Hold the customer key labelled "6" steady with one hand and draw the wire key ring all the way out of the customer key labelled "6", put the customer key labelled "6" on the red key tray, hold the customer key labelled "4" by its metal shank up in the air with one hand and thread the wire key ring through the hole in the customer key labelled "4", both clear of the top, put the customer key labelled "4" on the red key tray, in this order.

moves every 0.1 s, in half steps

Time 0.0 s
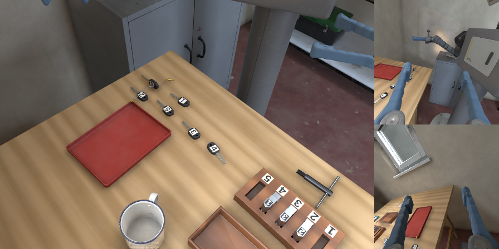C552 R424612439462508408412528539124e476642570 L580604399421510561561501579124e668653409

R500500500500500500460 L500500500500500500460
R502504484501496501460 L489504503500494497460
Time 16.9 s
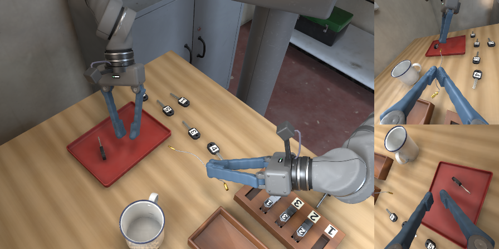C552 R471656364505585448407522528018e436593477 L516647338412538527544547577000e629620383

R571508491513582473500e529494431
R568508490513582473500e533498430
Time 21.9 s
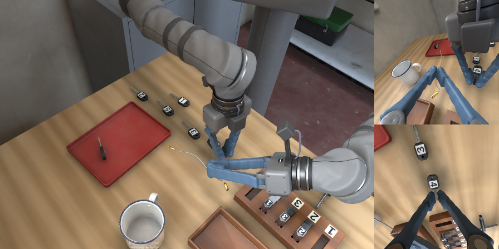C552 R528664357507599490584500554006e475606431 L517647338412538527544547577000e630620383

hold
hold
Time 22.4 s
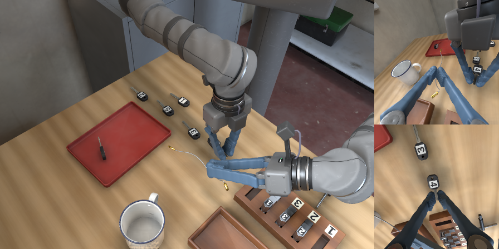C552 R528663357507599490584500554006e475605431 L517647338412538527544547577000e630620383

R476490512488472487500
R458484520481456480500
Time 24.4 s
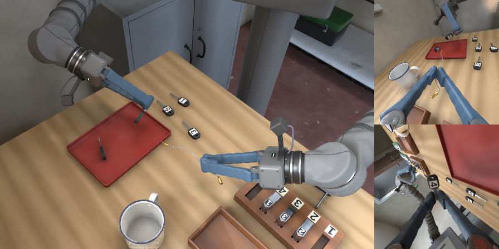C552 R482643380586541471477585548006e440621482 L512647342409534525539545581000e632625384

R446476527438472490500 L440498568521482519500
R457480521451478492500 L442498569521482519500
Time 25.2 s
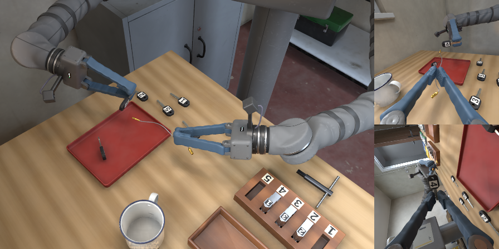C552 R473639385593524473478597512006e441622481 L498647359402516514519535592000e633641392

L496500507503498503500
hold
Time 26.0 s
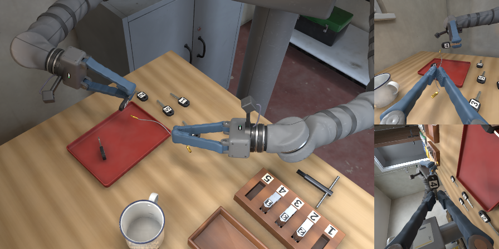C552 R473639385593525473478597512006e441622481 L497647360402514514518534592000e633642393

R496502490500496500500 L484496507
R495502491 L481494507
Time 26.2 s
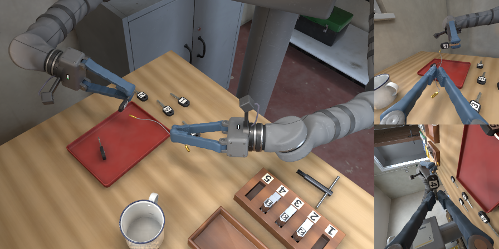C552 R472639384593524474478597511006e441622479 L496647360402514514518534592000e632642393

R495502491 L480494508
R496500493500498500500 L484494507
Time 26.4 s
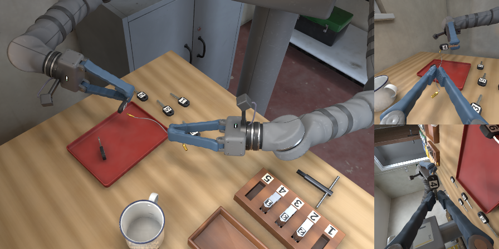C552 R472639383594524475478597511006e442622477 L494646361402514514518534592000e631641393

R499500496 L487496507
hold
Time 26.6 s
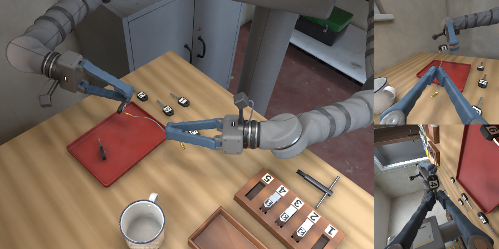C552 R472639383594524475478597511006e442621476 L493646361402514514518534592000e630641393

hold
hold
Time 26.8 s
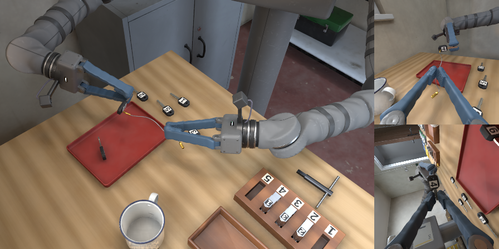C552 R472639383594524475478597511006e442621476 L493646362402514514518534592000e630641393

hold
L497500500
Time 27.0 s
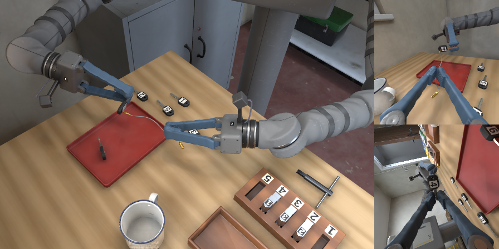C552 R472639383594524475478597511006e442621476 L493646362402514514518534592000e630641393

L496498501
L491498503
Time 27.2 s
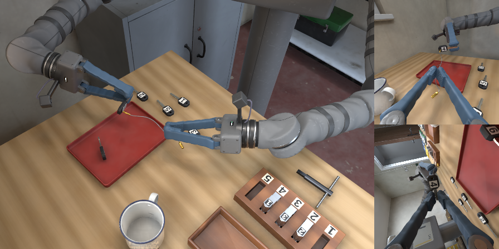C552 R472639383594524475478597511006e442621476 L492646362402514514518534592000e629641393

L490498504
L490498504
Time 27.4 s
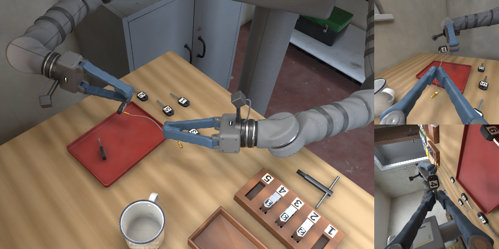C552 R472639383594524475478597511006e442621476 L492645362402514514518534592000e629641393

L490498504
hold
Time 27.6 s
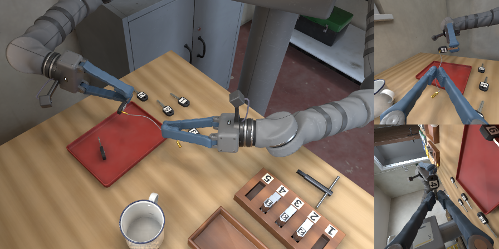C552 R472639383594524475478597511006e442621476 L491645362402514514518534592000e628641393

hold
hold
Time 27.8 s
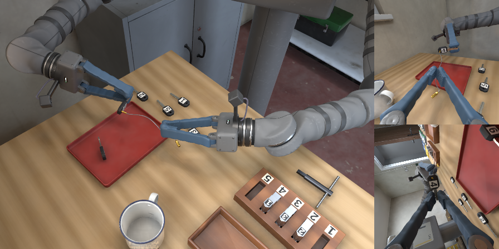C552 R472639383594524475478597511006e442621476 L490645362402514514518534592000e628641393

hold
hold
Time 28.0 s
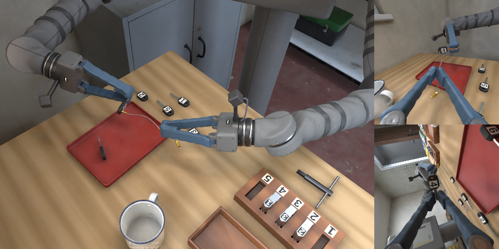C552 R472639383594524475478597511006e442621476 L490645362402514514518534592000e628641393

hold
L491498503
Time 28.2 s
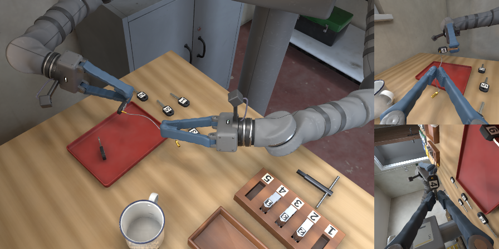C552 R472639383594524475478597511006e442621476 L490645362402514514518534592000e628641393

L484496507
R499500501500496497500 L476494509
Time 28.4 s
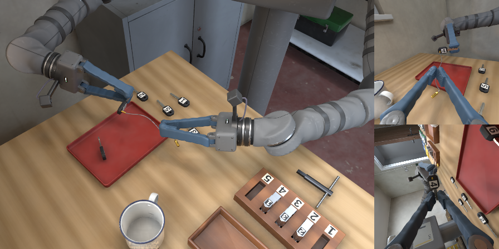C552 R472639383594524475478597511006e442621476 L489645363402514514518534592000e627641393

R497498503500492494500 L471494508
R496498501502490493500 L464494506
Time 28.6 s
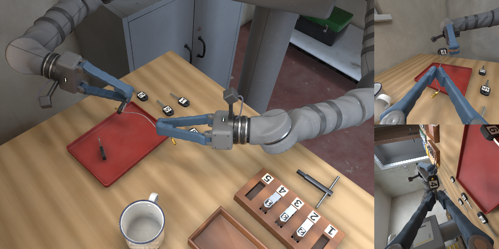C552 R471639383594523476479597511006e442621475 L487645363402514514518534592000e625640393

R496498501503490497500 L453494506
R500500500501498501500 L439492508
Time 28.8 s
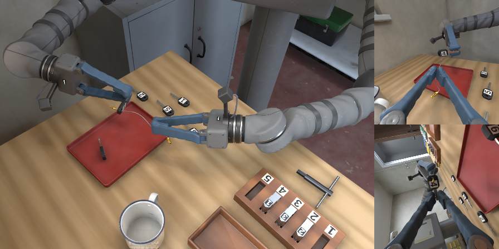C552 R471639383595522479480597511006e443620472 L484644364402514514518534592000e622640393

R504502499500508506500 L430488508
L432486512
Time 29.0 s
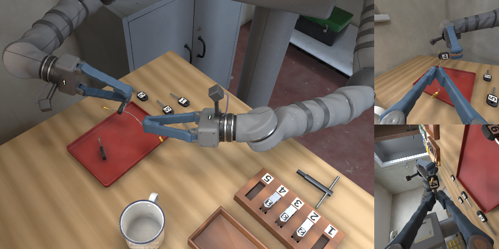C552 R471639383595523479479597511006e443620473 L479643365402514514518534592000e617638393

R501500499498508504500 L442484517
L461488512
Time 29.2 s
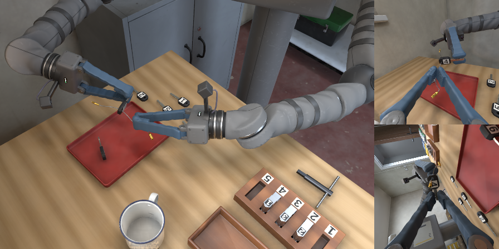C552 R472639383594524476478597512006e442621475 L474642366402514514518534592000e612637394

L480494508
R500500500500502500500
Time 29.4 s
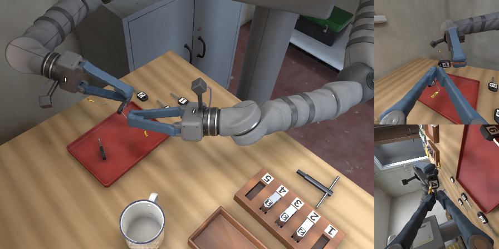C552 R472639383594525476478597511006e442621476 L472641366402514514518534592000e610636394

hold
hold
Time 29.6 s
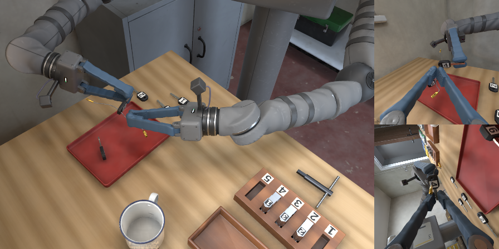C552 R472639383594525475478597512006e442621476 L471641366402514514518534592000e610636394

hold
hold
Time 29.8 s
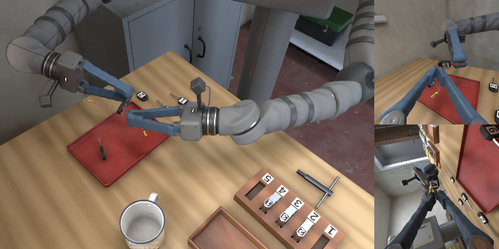C552 R472639383594525475478597512006e442621476 L471641367402514514518534592000e610636394

R504522507504502502500 L503522506497502494500
R507546513506502503500 L504544513495504486500
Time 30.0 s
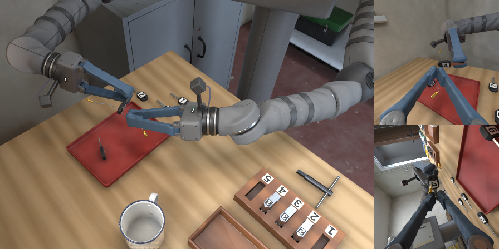C552 R472639383594525475478597512006e442621476 L471641367402514514518534592000e610636394

R509572519510504505500 L507572519492506477500
R509586521510506505500 L508584520489508474500
